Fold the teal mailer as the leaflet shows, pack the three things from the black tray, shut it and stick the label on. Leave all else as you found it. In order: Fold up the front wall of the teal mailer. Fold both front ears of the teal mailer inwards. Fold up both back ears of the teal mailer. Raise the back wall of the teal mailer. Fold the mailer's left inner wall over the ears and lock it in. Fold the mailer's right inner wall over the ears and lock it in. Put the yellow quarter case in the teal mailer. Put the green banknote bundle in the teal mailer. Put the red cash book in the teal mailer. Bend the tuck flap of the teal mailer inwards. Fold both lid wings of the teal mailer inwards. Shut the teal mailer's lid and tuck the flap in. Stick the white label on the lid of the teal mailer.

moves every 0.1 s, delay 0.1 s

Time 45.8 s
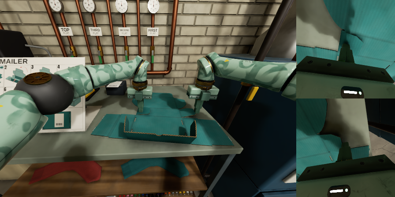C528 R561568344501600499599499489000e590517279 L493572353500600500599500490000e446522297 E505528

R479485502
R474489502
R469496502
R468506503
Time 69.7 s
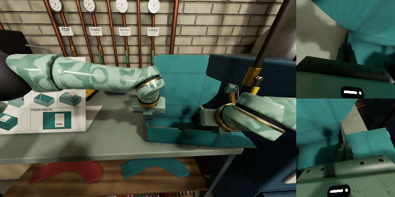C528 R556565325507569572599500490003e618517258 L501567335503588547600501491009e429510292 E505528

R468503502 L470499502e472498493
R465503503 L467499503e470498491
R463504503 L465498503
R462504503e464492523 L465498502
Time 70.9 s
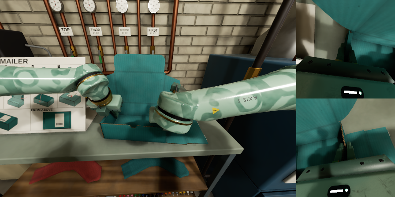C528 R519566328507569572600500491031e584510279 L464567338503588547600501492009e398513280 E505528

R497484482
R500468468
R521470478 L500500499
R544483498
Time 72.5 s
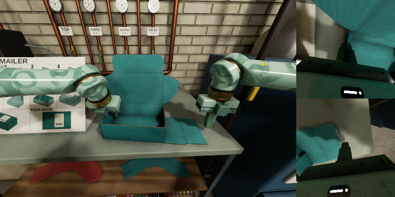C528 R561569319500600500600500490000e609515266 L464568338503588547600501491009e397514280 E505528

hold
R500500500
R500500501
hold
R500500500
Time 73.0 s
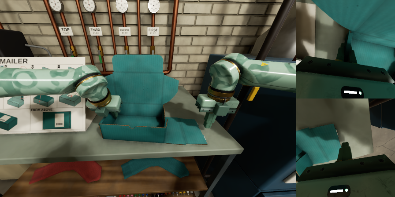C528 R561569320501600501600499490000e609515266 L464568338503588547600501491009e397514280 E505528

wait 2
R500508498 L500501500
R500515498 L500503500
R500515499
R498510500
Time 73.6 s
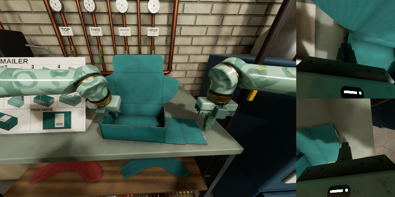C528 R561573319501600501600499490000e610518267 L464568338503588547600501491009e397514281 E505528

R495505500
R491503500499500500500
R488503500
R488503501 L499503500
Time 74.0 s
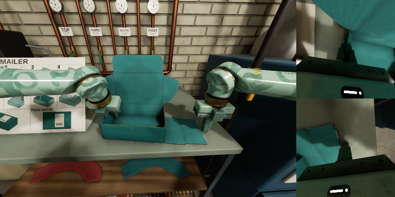C528 R559575320501600500599499490000e608518269 L464568338503588548600501491009e397514281 E505528

hold
R494502501
R494496501
R494488500
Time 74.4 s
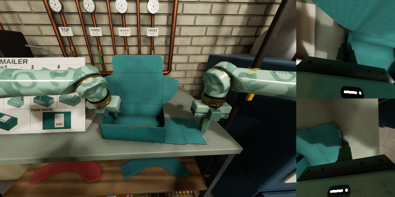C528 R558575320502600500599498490000e607518269 L463568338503588548600501491009e396514280 E505528

R492481500501500501500
R489479500501500502500
R486479501501500508500
R482482501501500515500
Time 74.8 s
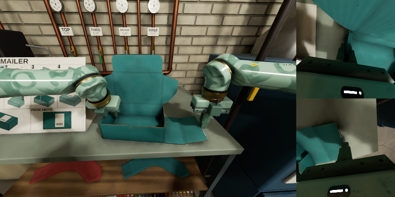C528 R556567320501600500599499490000e606514268 L463568338503588548600501491009e397514280 E505528

R478488502502499522500
R475495502503499527500e519523494
R478506506504500528500 L502503499500500499500
R485512509506502526500 L501503499499500498500
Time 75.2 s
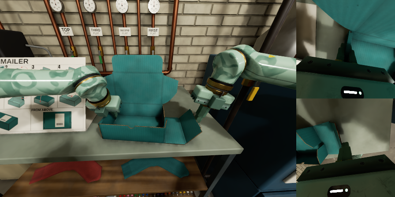C528 R547563321469595504595531491000e613523266 L463568338503588548600501491009e397514280 E505528

R492517513508503521500 L500503500499500496500
R496519514509504514500 L500503500499500494500
R494519514509505507500 L502503499499501494500
R489520514508505502500 L504503499499503495500
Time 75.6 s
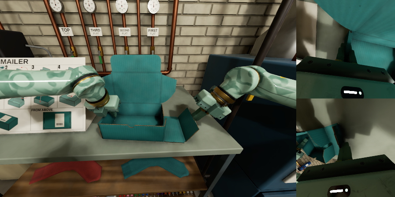C528 R545568326446582517582556492000e620534262 L462568339506588548600497494009e395516280 E505528

R484519512506505499500
R485502507506505499500
R489490502507505500500 L500503500500500501500
R489485501508504502500 L503503499500500502500
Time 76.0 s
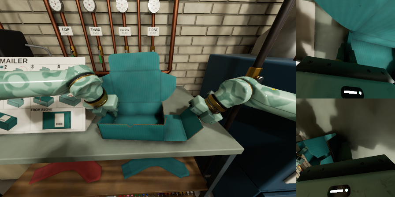C528 R541573329447581526582556491000e619536263 L463568338509588547599494491009e394516279 E505528

R486481502508504503500 L504503499500500503500
R483479502509505503500 L503503499499500503500
R479480502510505502500 L503503499
R480482502508505502510 L502503500500499502500
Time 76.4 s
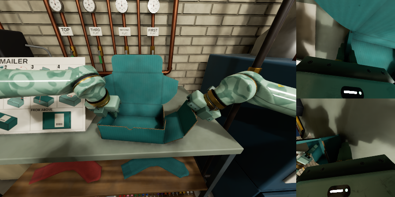C528 R535564330446576537579561491000e618534264 L463568338504588548600500491009e396515280 E505528

R479487502506504502500
R483492502505503502530
R502496500505503501500
R522497498504503501514
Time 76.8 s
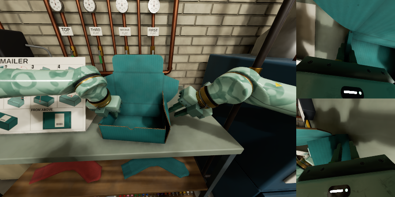C528 R527560331447571546577563492030e617533265 L464568338504588548600501491009e397514280 E505528

R529491497503502501500
R526485497502501500508
R514482498
R505482499e500489497
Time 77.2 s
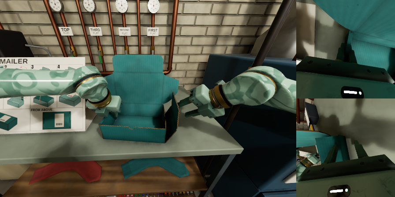C528 R537556330448569551577564493052e622533259 L464568338503588548600501492009e397514281 E505528

R500488500
hold
hold
hold
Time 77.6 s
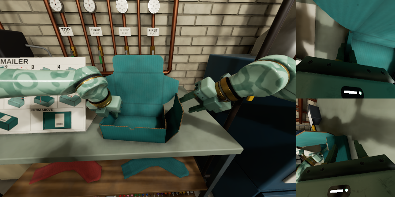C528 R539551330448569551577564493052e622530258 L464568338503588548600501492009e397514281 E505528

R491504501500500501503
R482507503500500502504
R478505503500500502500
R479502502500500502500
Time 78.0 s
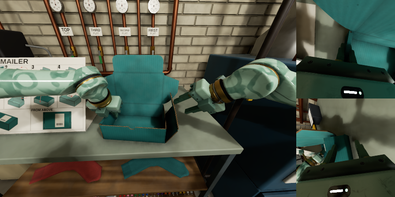C528 R533553331446567551575565493056e619531262 L464568338503588548600501492009e397514281 E505528

R479500502501500502500
R479499502500500502500
R479501501
R479503501500500499500
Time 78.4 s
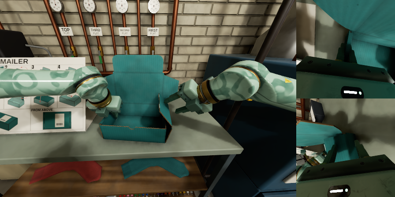C528 R524553331445566551574567493056e614531267 L464568338503588548600501492009e397514281 E505528

R479507501500500492500
R480510502500500485497
R484514501500500481500e468474516
R490519501499500479494
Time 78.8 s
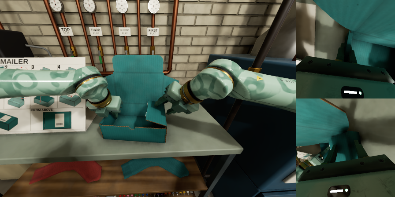C528 R516557332458575551585553492053e604524274 L464568338503587548600501492009e397514281 E505528

R496522500498501478500
R497524500498500477492
R500524501497500478500
R501522501497500480496
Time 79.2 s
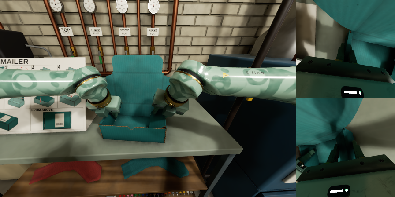C528 R516563332483585550596525491041e593516277 L463568339503588548600501492009e397514281 E505528

R504518501498500483500
R505513501498499486485
R505505500499499491500
R503500500500500497490
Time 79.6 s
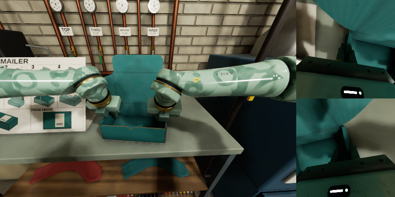C528 R517569332505588547600499491024e581510279 L464568338503588548600501492009e397514281 E505528

R505499499499500499490
R505498499500500498490
R504498499500500498491
R502498500500501499493 L500503499499500501500
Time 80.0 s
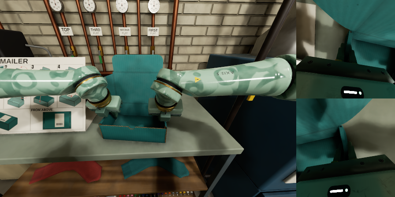C528 R519569332506588547600498491014e581509279 L464568338504588548600501491009e397514280 E505528

R501499500500501499493
R500499500500500499494
R500500500500500499495
R500500500500501498495
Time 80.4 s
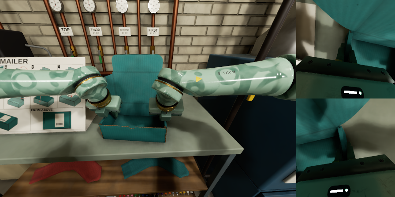C528 R519569332505588547600499491009e582509279 L464568338504588548600500492009e397514280 E505528

hold
R499499500
R499499500500500499500
hold
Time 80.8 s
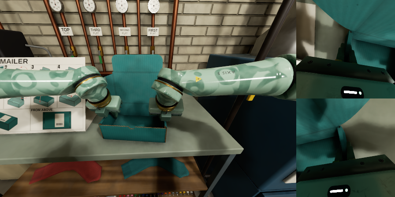C528 R519569332506588547600498491009e582509279 L464568338504588548600500492009e397514280 E505528

hold
R501500500501500496500
R502500500501500493500
R502504500501500493500
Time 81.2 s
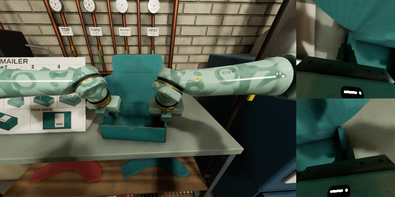C528 R520569332507588547600497491009e582509279 L464568338504588548600500491009e397514280 E505528

R502508500501500494510
R502512500501500494503
R502513500501501494500 L499503500
R501513500501501495500
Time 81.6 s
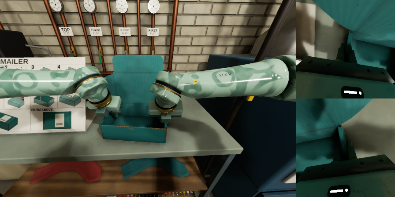C528 R520570332509588547600494493012e581509279 L464568338503588548600501491009e397514281 E505528

R502514501
R502514501502501496500
R502514501503501496506
R502514501
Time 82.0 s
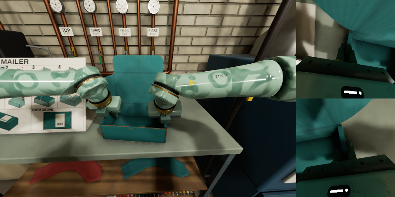C528 R520571332511588545599492493015e579509280 L464568339503588548600501491009e397515281 E505528

R501515501
R501514502
R501512503505501498500 L499503500499500501510
R500501503506501503500 L499500500
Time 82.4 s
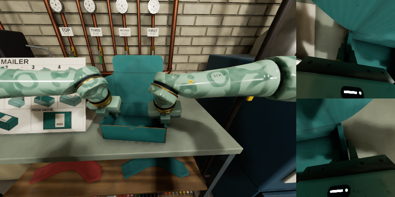C528 R520572331511590543599491493019e579509280 L464568339503588548600501491009e397515281 E505528

R499490503506501507500 L500495500
R499489503506501506500 L501493500
R499493501
hold
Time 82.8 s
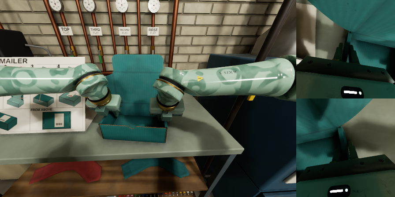C528 R519569332504589546600499492019e583510279 L464567338503588547600502491019e398513280 E505528

hold
hold
hold
hold
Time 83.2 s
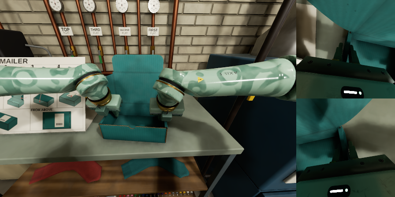C528 R520569332505588547600499492019e583509278 L464567338502588547600502491019e398513280 E505528

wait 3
L499499498
R500500499
hold
R500499499
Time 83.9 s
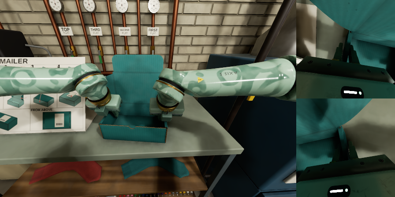C528 R520569332505588547600499492019e583509278 L463567338502588547600502491019e397513280 E505528

hold
R500498499500500500481 L500500500500500500481
R500496499
R504495499 L503500499
R511496497 L510500497
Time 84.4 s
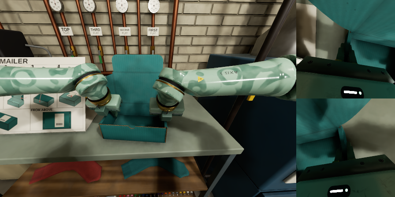C528 R519568332505588547600499492009e583509278 L464567338503588547600501491009e397513280 E505528

R519497495 L518500496
R524497494 L523501495
R526497494 L525501495
R526497494 L525502495e523491509
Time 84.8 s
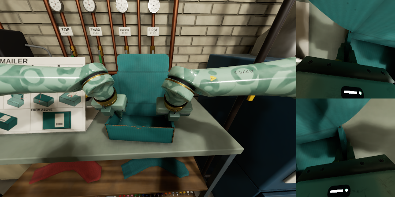C528 R528567330505588547600499491009e592509274 L472566336504588547600500491009e404512284 E505528

R524498494 L523502495e522492508
R521498495500500501500 L520502496
R514500496500500501515 L513503497500501502515
R506500498 L505503498
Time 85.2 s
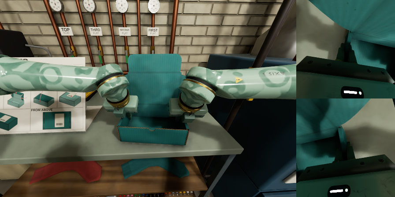C528 R538567328506588547600498491009e599509271 L482567335504588547600500491010e411510287 E505528

hold
hold
R499491495500500500504 L500490495500500500504
R498476487e498482490 L499475487
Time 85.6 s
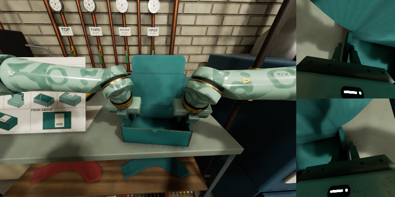C528 R539567327505588547600499491028e600509270 L482567334503588547600502490028e412509287 E505528

R498464480e500477485 L499464480
R498461477 L498461478
R498471483 L499471484
R499487493 L500487493
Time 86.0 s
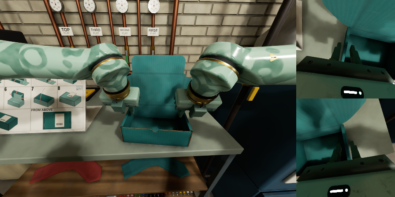C528 R538553320505588548600499491028e601500264 L482552327504588547600501490028e410502281 E505528

hold
L500500500
hold
R500498498 L500498499
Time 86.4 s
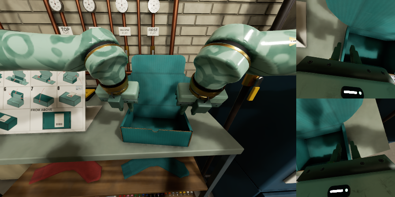C528 R537551319505588547600499491028e600500263 L482551325503588547600501490028e410501281 E505528

R500495498e499497500 L500495499501500500500e501497499
R500490499e499495499 L500490499e501494498
R500486498e499491498 L500486498e501490497
R500483499e498487496 L500484498e501487496
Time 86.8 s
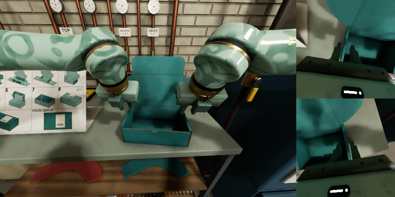C528 R538550320505588547600499491028e600500264 L482550327503588548600501490028e411501281 E505528

R500479499e497483495 L500480498e502484494
R500477498501500500500e497482494 L499477498e502482494
R499474499e497480493 L500473499e502479493
R499473499e496479493 L500473499501500500500e503479493
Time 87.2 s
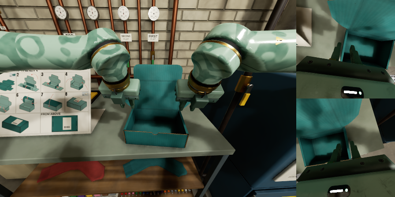C528 R538550325505588548600499491028e600501266 L482550331503588548600501490028e412502284 E505528

R500477499e496481494 L500477499e502481493
R500481499e497483495 L500481500e502483494
R500481499e497483495 L500481500e502483495
R500479499e497481494 L500479499e502482494
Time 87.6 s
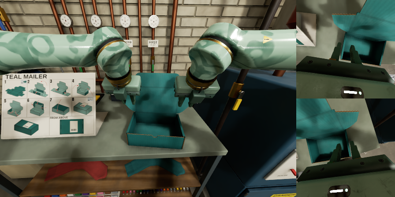C528 R538549329505588548600499491028e599502268 L483549336503588548600502490028e413503286 E505528

R500479499e497482495 L500479499e502481494
R500479500e497481495 L500479499e502481494
R500478500e496480494 L500478499e502480494
R500479499e496481495 L500479499e503481494
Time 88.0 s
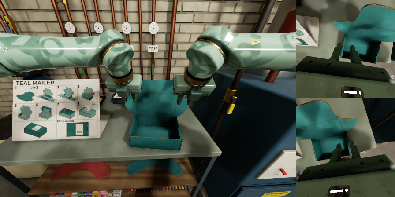C528 R539549335505588548600499491028e598503271 L483549341503588548600502490028e415504288 E505528

R500482499e497483496 L500482499e502483495
R500480500e497482495 L500481500e502482495
R500479500e497481495 L500479500e503481495
R500478499e496480495 L500478499e503480495
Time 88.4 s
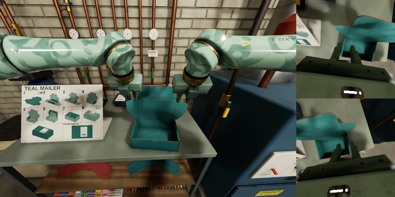C528 R539550338505588548600499491028e597505273 L484550345503588548600502490028e416506290 E505528

R500479499e497481496 L500479499e503480495
R500479500e496480496 L500479500e503480495
R500478500e496480495 L500478500e503480495
R500481499e497482496 L500481499e502482496
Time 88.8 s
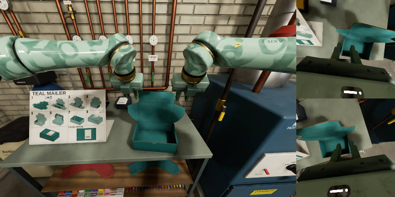C528 R540550343505588548600499491028e596505276 L484550350503588548600502490028e418506292 E505528

R500479499e497481496 L500480499e503481496
R500478500e496480496 L500478500500500500500e503480495
R500480500e496482497 L500480500e503482496
R500483500e497484497 L500483500e502483497
